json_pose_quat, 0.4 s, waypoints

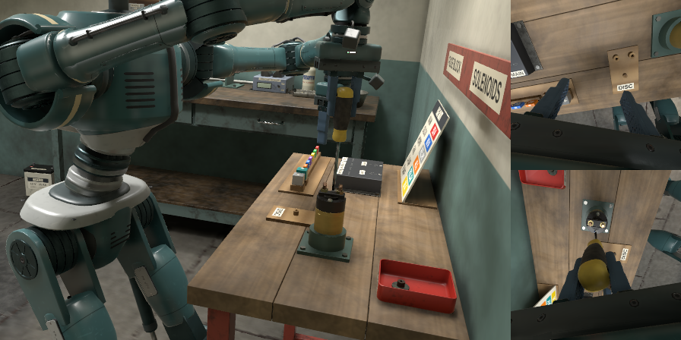R 450 123 274, 0 1 -100, -85 -52 -1, 29. L 387 289 183, -1 0 -100, -22 -98 0, 74. Base. Camera 705 -766 428, -41 86 -30, 89 45 6
{"right": {"position": [0.450, 0.123, 0.274], "rotation": [0.005, -0.872, 0.489, 0.003], "gripper": 0.029}, "left": {"position": [0.387, 0.289, 0.183], "rotation": [0.000, -0.994, 0.108, 0.005], "gripper": 0.074}, "base": [0.000, 0.000, 0.000]}

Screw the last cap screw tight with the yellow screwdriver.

{"right": {"position": [0.453, 0.123, 0.271], "rotation": [0.003, -0.580, 0.815, 0.001], "gripper": 0.000}, "left": {"position": [0.388, 0.289, 0.182], "rotation": [0.000, -0.995, 0.101, 0.003]}}
